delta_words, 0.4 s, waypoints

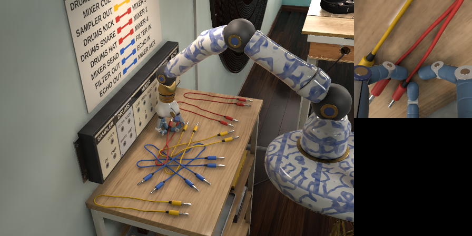R -82 896 1242, -5 100 2, -99 -5 12, 19, tips 0 -17 132, 15 9 133, -15 9 133. Base. Camera 896, -3 56 83, 100 5 0

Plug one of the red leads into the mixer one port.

R down 2 away 1 tipaway 0 open 1t500499501i500500500m500500500 B500500500
